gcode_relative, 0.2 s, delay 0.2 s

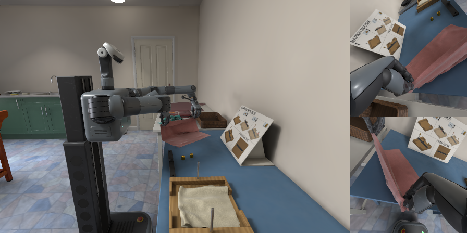R 331 319 134, -17 24 -96, 92 -31 -24, 0, tips 16 38 123, 24 51 125, 6 53 126, -13 48 121. L 593 509 134, -7 10 -99, -50 86 12, 0, tips 17 -39 124, 24 -54 125, 6 -53 126, -13 -48 121. Base. Camera 369 -917 502, 4 97 -25, 100 -4 0

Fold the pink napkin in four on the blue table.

T1 G91 G1 X1.6 Y-0.6 Z3.6
T2 G91 G1 X-10.7 Y13.0 Z10.5 A0.2 B-0.3 C3.2 S0.0
